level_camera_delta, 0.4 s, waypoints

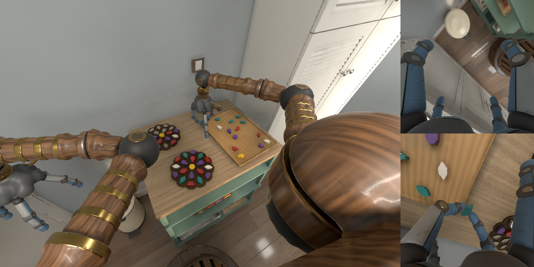R 15 646 724, 0 100 0, -99 0 -15, 18, tips 0 -19 179, 140 0 163, 0 19 180, -140 0 163. L -582 589 225, 0 100 0, 85 0 53, 195, tips 0 110 179, 110 0 179, 0 -110 179, -110 0 179. Base. Head -32 46. Camera 709, 0 72 69, 100 0 0

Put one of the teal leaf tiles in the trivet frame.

R376500413499481499485t500503499i500500499m500497499r500500500 L500500500 B500500500
